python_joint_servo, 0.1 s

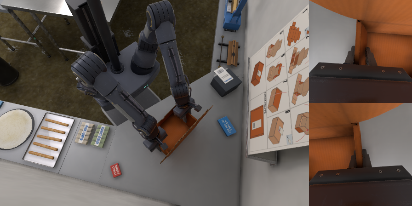R joints -32 37 -27 103 -13 26 15, 537 -137 27, 37 3 -93, 7 -100 0, 10. L joints -45 40 -31 103 -17 29 37, 517 73 41, 38 2 -93, 7 -100 0, 26. Torso joints 406. Base. Camera 649 -255 948, -32 26 -91, 66 75 -2
right.servo_j([-0.561, 0.642, -0.477, 1.795, -0.224, 0.449, 0.266])
right.gripper.move(0.010)
left.servo_j([-0.791, 0.689, -0.534, 1.798, -0.305, 0.508, 0.654])
left.gripper.move(0.026)
torso.move(0.406)
base.move(0.000, 0.000, 0.000)

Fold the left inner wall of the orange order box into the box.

right.servo_j([-0.571, 0.646, -0.478, 1.796, -0.222, 0.443, 0.275])
right.gripper.move(0.009)
left.servo_j([-0.783, 0.680, -0.536, 1.806, -0.314, 0.513, 0.637])
left.gripper.move(0.016)
